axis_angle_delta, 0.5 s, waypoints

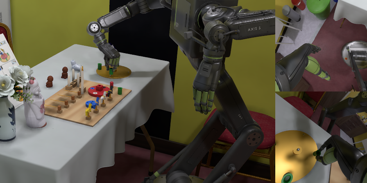R 284 -435 789, 1 0 -100, -78 63 -1, 9, tips 16 26 125, 16 55 125, 7 45 63, -10 43 56, -22 42 51. L 141 430 1029, -47 -32 -83, -68 -47 56, 96, tips 15 12 123, 21 -106 124, 4 -106 125, -13 -107 122, -28 -104 102. Base. Camera 726 1685 1635, -24 -88 -41, -97 24 6

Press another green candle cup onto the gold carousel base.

right position: 0.1 0.1 0.0; gripper: 0.0; thumb: 0.1 0.9 -0.2; index: 0.2 -0.9 -0.3; middle: 0.0 0.0 0.0; ring: 0.0 0.0 0.0; little: 0.1 -0.1 0.1
left position: 0.0 0.0 0.0; rotation: -0.83 0.54 0.11 0.1
base: 0.0 0.0 0.0
